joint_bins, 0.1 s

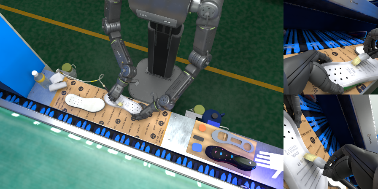R joints 0 15 -42 96 -41 -67 52, 441 -139 68, 20 -37 -91, 97 -2 22, 9, tips 14 25 105, 17 48 105, 2 45 105, -10 42 102, -23 42 92. L joints 8 11 -29 66 80 -31 -18, 449 3 26, -14 -75 -65, -98 18 -1, 67, tips 13 0 105, 18 -79 106, 4 -80 105, -10 -80 102, -23 -79 90. Torso joints 854. Base. Camera 781 188 1252, -33 -14 -93, -34 94 -2

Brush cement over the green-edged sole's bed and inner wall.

128 123 127 125 123 126 133 0 128 128 128 128 128 128 128 128 128 128 127 127 128 128 128 128 128 128 128 128 128 128 164 128 130 128 128 127 127 128 128 128 128 128 128 128 128 128 128 128 128 128
